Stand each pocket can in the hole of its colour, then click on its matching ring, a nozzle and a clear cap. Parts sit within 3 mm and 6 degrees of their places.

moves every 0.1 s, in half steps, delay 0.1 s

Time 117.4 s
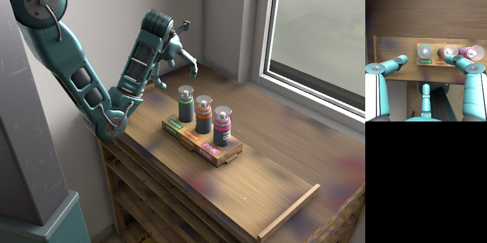C536 R490634489522594526524521405089t500447652i546527652m454526652e446632430

hold
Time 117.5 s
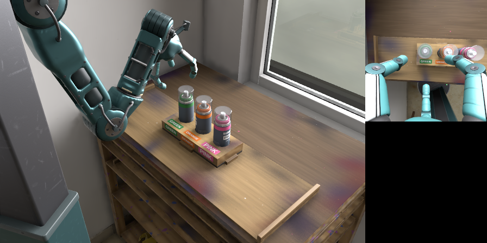C536 R490634489522594526524521405089t500447652i546527652m454526652e446632430

done
